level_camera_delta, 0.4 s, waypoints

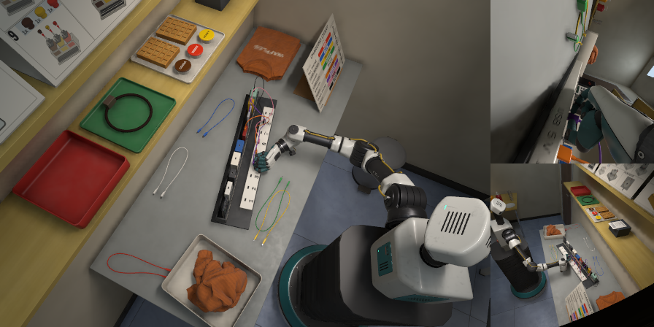R 61 1298 659, -94 35 5, -8 -6 -100, 4, tips 16 33 107, 19 59 109, 6 45 62, -10 43 56, -22 42 51. Base. Camera 1352, 2 89 45, 100 -2 0

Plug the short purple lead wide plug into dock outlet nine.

R501506501498503498496t502510496i501490494m500500500r500500500l500500500 B500500500
